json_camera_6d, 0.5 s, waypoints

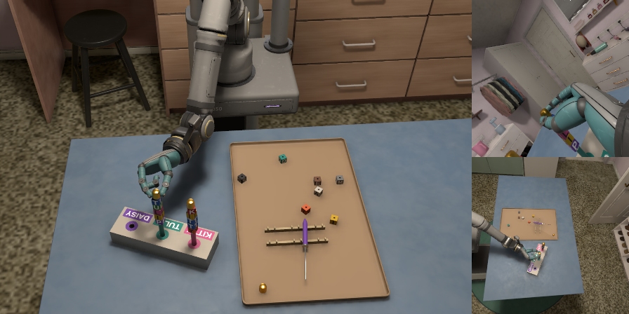R -159 70 1102, 18 73 -66, -98 12 -13, 3, tips 11 29 104, 13 51 105, 6 37 56. Base. Camera 1852, 0 -70 -71
{"arm": {"position": [-0.159, 0.070, 1.102], "rotation": [0.016, -0.675, -0.737, -0.984, 0.120, -0.131], "gripper": 0.003, "thumb": [0.011, 0.029, 0.104], "index": [0.013, 0.051, 0.105], "middle": [0.006, 0.037, 0.056]}, "base": [0.000, 0.000, 0.000]}

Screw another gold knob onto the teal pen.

{"arm": {"position": [-0.154, 0.071, 1.104], "rotation": [-0.022, -0.670, -0.742, -0.856, -0.371, 0.360], "gripper": 0.000, "thumb": [0.014, 0.037, 0.102], "index": [0.014, 0.043, 0.102], "middle": [0.006, 0.038, 0.053]}, "base": [0.000, 0.000, 0.000]}
